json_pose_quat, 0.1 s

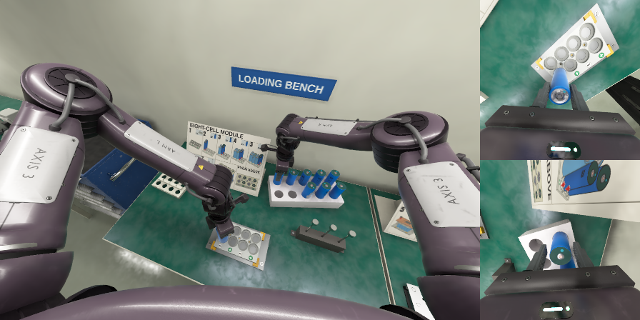R 595 -154 127, 0 0 -100, 99 -17 0, 52. L 332 78 132, -1 2 -100, -87 -48 0, 39. Base. Camera 136 4 738, 66 3 -75, 5 -100 0
{"right": {"position": [0.595, -0.154, 0.127], "rotation": [0.000, 0.766, 0.643, 0.001], "gripper": 0.052}, "left": {"position": [0.332, 0.078, 0.132], "rotation": [0.004, -0.862, 0.508, 0.009], "gripper": 0.039}, "base": [0.000, 0.000, 0.000]}

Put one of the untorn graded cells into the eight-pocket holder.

{"left": {"position": [0.330, 0.082, 0.131], "rotation": [0.000, -0.862, 0.507, -0.002], "gripper": 0.029}}
